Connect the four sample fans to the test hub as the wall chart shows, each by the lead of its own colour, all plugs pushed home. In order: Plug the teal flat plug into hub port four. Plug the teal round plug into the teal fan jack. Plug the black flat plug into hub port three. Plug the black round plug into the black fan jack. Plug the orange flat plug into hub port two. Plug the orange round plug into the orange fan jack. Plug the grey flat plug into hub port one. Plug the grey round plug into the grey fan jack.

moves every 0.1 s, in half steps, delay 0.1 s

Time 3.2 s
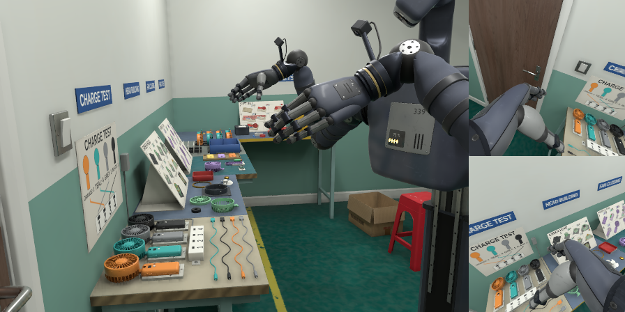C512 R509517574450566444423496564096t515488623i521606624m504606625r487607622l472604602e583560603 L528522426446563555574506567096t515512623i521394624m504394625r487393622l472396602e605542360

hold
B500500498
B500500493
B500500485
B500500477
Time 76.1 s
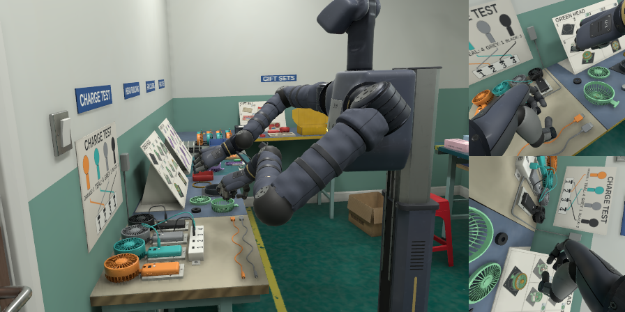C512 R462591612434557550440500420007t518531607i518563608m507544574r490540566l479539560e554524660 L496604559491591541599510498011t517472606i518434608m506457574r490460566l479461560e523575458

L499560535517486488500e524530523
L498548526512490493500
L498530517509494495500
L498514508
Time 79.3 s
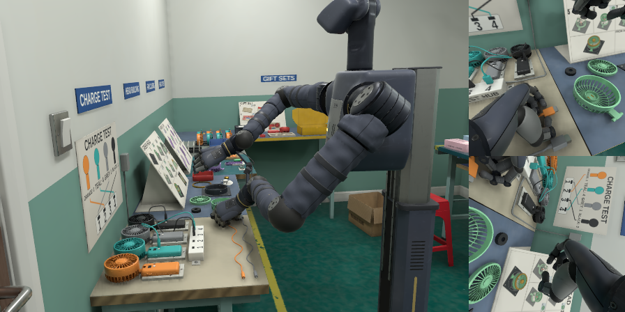C512 R462591612434557550440500420007t518531607i518563608m507544574r490540566l479539560e554524660 L489630576497585553599496511011t516471607i518434607m506457574r490460566l479461560e531585474

L501504498500500496500t499502500
Lt500501500
Lt501500500i499500501
Lt502499500
L503508499i499500502r500500501
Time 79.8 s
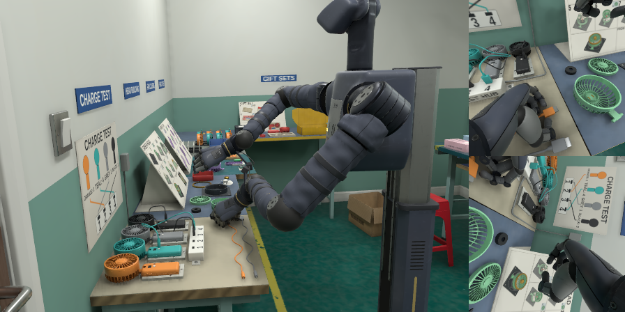C512 R462591612434557550440500420007t518531607i518563608m507544574r490540566l479539560e554524660 L489630576500585553599494511012t517472607i518435607m506457574r490460566l479461560e530584474

R498500499 L501508498t501495500i500504501
hold
R500500500 L503510499i500505500
Lt500498499i500505500
Lt500498500
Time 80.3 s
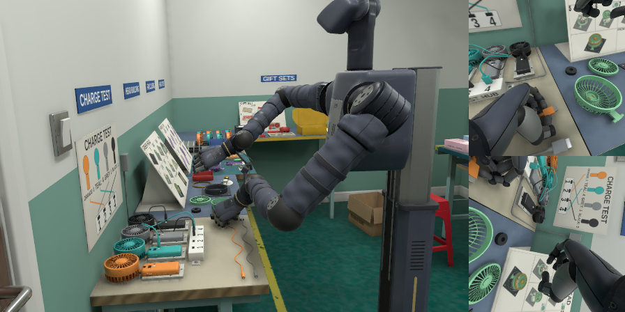C512 R462591611434557550440500420007t518531607i518563608m507544574r490540566l479539560e554524660 L489630576499585553599494511006t517468607i518438607m506457574r490460566l479461560e531584474

Lt500502499i500500501r500500499
Lt501493496i501507497m500500498r500500498l500499499
Lt502485491i503514492m500500497r500500497l501500497
L504506500t503481489i504517489m500500497r500500497
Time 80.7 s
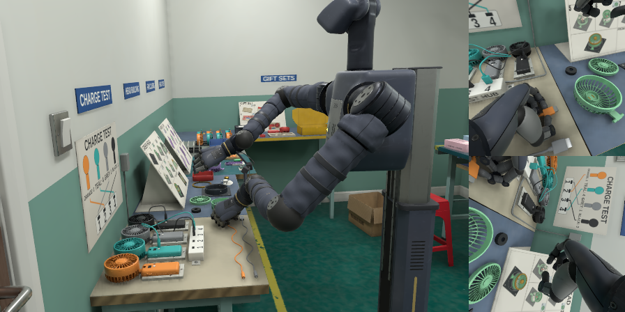C512 R462591611434557550440500420007t518531607i518563608m507544574r490540566l479539560e554524660 L489630576499585553599494511004t518467606i518440607m506457573r490460566l478461559e531584474

L504498500500500500500t502482490m500500497r500500497l501499497e495496497
L501486498498502504500t502480489i503520488m500500497r500500497l501500497
R500500500 L497458492494506513500t501482491i504518490m500500497r500500497
R500500500 L496434485489510522500t501487493i503514492m500500497r500500497l500500498
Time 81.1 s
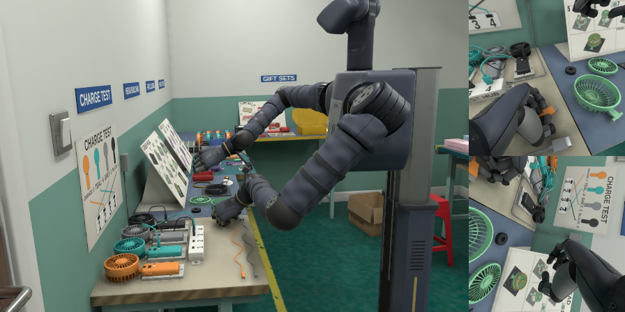C512 R462592612435557550440500420007t518531607i518563608m507544574r490540566l479539560e554524660 L489628575498586551599496510003t519467606i518440608m507457569r490460562l479460555e529583473

L493426474483514534500t500491495i502510494m500500497r500500497l500500498e470470474
R501500498 L488430465480518541500t500489494i502512493m500500497l500500498e467464464
L485444457478520545500t500487493i502513492m500500497r500499497l500499498e472466457
R500500496 L483458452477520547500t501485491i503515490e479468452
